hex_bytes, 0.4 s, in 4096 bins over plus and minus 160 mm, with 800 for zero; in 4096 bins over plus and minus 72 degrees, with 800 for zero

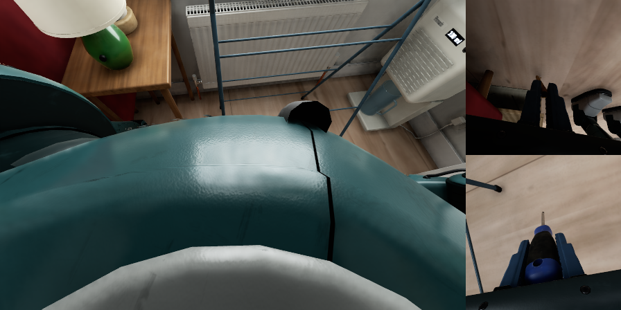R 388 712 148, 44 88 17, 6 16 -99, 32. L -406 752 232, 3 80 -60, 100 -2 1, 9. Base. Head 18 69. Camera 918, 0 93 36, 100 0 0

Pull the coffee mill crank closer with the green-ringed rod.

800800800800800800FFF76F8128478DE797900FFF800800800800800
